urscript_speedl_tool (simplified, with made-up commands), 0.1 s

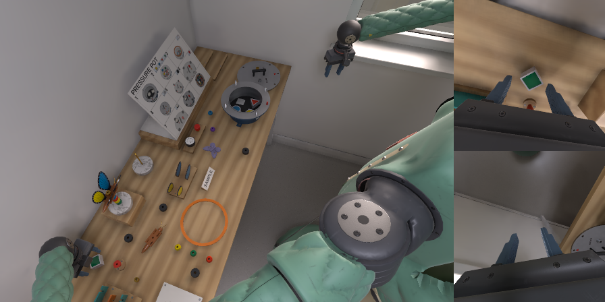R 446 894 923, 0 100 0, -98 0 -19, 47. L -534 1020 142, 0 100 0, 30 0 95, 70. Base. Camera 1073, -4 86 50, 100 4 0

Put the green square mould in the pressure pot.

right: speedl(in_tool([0.000, 0.000, 0.000, 0.00, 0.00, 0.00]), a=5)
right: rq_move(147)
left: speedl(in_tool([0.001, 0.020, 0.015, 0.00, 0.00, 0.09]), a=5)
left: rq_move(92)
set_base([0.000, 0.000, 0.00])
